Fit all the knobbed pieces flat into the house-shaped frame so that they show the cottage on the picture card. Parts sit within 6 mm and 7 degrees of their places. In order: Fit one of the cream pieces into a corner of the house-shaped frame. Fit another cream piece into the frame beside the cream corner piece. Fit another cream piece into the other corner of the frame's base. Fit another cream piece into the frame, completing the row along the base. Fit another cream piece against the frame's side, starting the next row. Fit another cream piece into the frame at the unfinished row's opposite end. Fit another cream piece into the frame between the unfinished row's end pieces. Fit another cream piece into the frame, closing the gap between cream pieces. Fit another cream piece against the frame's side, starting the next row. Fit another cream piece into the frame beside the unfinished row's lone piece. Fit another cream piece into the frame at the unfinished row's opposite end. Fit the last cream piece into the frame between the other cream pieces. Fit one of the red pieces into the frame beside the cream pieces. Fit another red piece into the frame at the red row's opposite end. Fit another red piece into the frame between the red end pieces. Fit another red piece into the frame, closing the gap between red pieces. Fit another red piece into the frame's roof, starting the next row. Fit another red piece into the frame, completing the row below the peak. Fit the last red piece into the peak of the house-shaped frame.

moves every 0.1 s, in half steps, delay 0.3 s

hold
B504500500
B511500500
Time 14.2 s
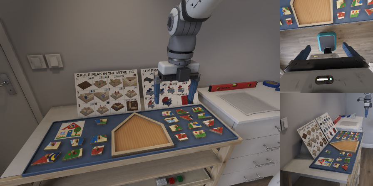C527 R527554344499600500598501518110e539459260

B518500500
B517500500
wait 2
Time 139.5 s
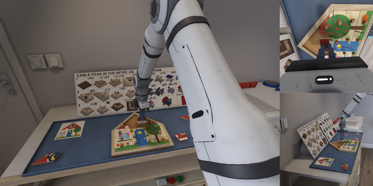C527 R502615399500600500526500403011e518490337

hold
hold
hold
R500512500
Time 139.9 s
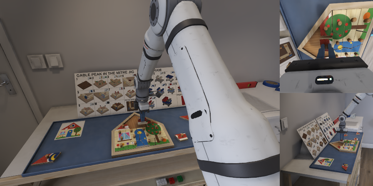C527 R502618399500600500523500403011e518491338

R500524500
R500530500
R500526500
R500520500
R502514499
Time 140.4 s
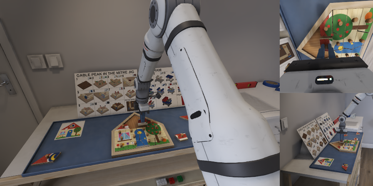C527 R502620399500600500523500403011e517493339

R502510499
R501508497
hold
hold
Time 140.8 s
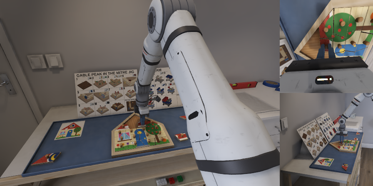C527 R502625399500600500523500403011e517496341

R500502500500500500514
R500502500500500500510
hold
hold
R499498498500500500509
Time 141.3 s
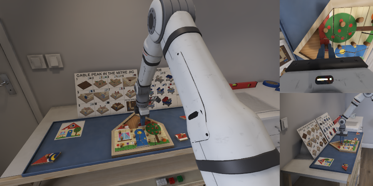C527 R503625399500600500523500403011e517496342

R499486498
R504474499
R528464489
R558464477
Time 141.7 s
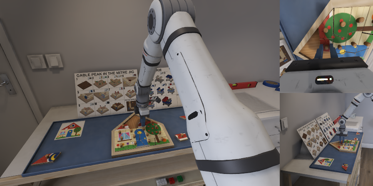C527 R502625399500600500523500403024e517495341

R586474463
R603490456
R611498453
R611500453
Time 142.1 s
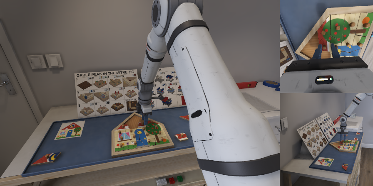C527 R508620397500600500523500403030e520491338

R611498453
R611500453
R603502456
R592506461
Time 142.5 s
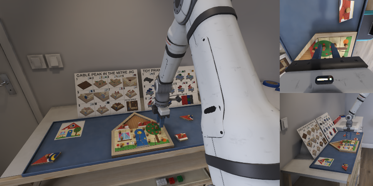C527 R529618388499600500523500403030e532485334

R562510473
R537514485
R515512494
hold
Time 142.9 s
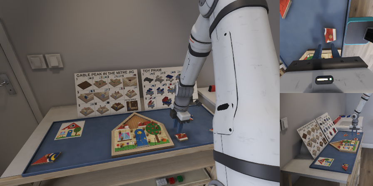C527 R549619379499600500523500403030e544482330

hold
R500500500
hold
hold
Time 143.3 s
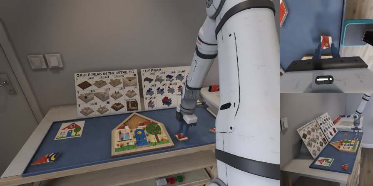C527 R554621377500600500523500403030e547483331

hold
R500510500
R500522500
R500530500
R500528500500500500470
R500520500
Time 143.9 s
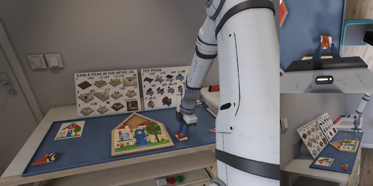C527 R554622377500600500523500403030e547483331

hold
R500502500
hold
hold
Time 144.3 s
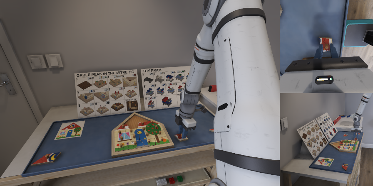C527 R554627377500600500523500403019e547486335

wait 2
R500488500
R498474501
R490452502
R476438505
